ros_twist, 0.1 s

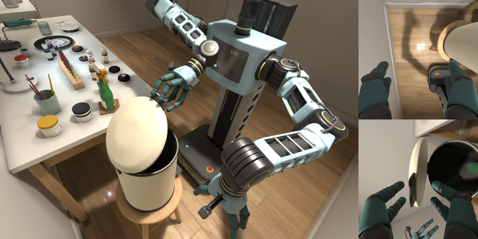R 503 69 986, 87 4 -48, -48 -2 -88, 52, tips 19 -34 131, 19 34 131, -19 34 131, -19 -34 131. L 552 394 866, 0 0 -100, 0 -100 0, 112, tips 19 66 131, 19 -66 131, -19 -66 131, -19 66 131. Camera 770 444 1360, -48 -52 -70, -78 63 7

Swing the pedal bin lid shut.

right_twist: {linear: {x: -0.080, y: 0.003, z: -0.190}, angular: {x: 0.01, y: 0.06, z: 0.03}}
right_gripper: {position: 0.052}
right_thumb: {thumb_x: 0.000, thumb_y: 0.000, thumb_z: 0.000}
right_index: {index_x: 0.000, index_y: 0.000, index_z: 0.000}
right_middle: {middle_x: 0.000, middle_y: 0.000, middle_z: 0.000}
right_ring: {ring_x: 0.000, ring_y: 0.000, ring_z: 0.000}
left_twist: {linear: {x: 0.000, y: 0.000, z: 0.000}, angular: {x: 0.00, y: 0.00, z: 0.00}}
left_gripper: {position: 0.112}
left_thumb: {thumb_x: 0.000, thumb_y: 0.000, thumb_z: 0.000}
left_index: {index_x: 0.000, index_y: 0.000, index_z: 0.000}
left_middle: {middle_x: 0.000, middle_y: 0.000, middle_z: 0.000}
left_ring: {ring_x: 0.000, ring_y: 0.000, ring_z: 0.000}
